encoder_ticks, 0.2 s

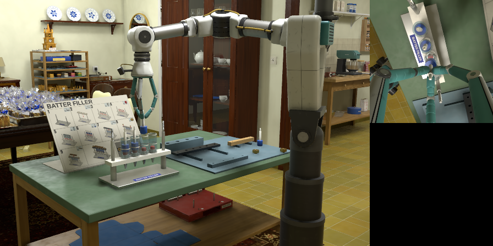R joints 100 17 -107 69 -77 80 -61, 605 0 239, 1 -1 -100, 35 -94 1, 5, tips 0 -10 199, 6 4 199, -9 4 199. Torso joints 460. Base. Camera -200 1322 507, 42 -89 -19, -90 -43 0
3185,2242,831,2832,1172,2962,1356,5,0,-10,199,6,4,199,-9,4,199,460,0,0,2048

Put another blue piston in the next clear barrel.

3178,2249,830,2843,1164,2946,1361,0,0,-3,197,-2,-2,195,1,-1,195,460,0,0,2048
